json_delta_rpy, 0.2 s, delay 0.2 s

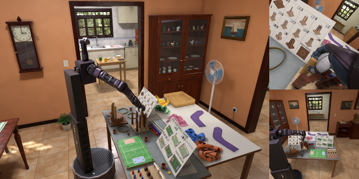R 487 -336 164, 4 26 -97, 99 -13 0, 27, tips 13 19 104, 19 59 106, 6 59 105, -9 34 56, -18 33 50. Base. Camera -534 -1723 1127, 52 77 -38, 82 -57 -2

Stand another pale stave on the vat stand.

{"arm": {"grip": 0.02, "thumb": {"thumb_x": 2.0, "thumb_y": 7.1, "thumb_z": -0.5}, "index": {"index_x": -0.7, "index_y": -3.3, "index_z": 0.2}, "middle": {"middle_x": -0.6, "middle_y": -3.6, "middle_z": -0.1}}}
